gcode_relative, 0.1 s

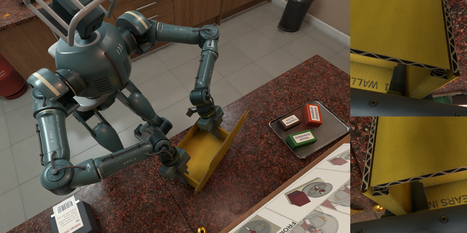R 567 -116 44, 50 2 -86, -2 100 1, 9. L 565 119 45, 52 1 -86, -2 100 0, 9. Base. Camera 713 -310 849, -37 41 -84, 79 62 -5

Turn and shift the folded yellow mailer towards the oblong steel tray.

T1 G91 G1 X0.0 Y0.0 Z0.0 A0.0 B0.0 C0.0 S4.7
T2 G91 G1 X0.0 Y0.0 Z0.0 A0.0 B0.0 C0.0 S4.6
M100 (base) 1.0 2.3 -0.2
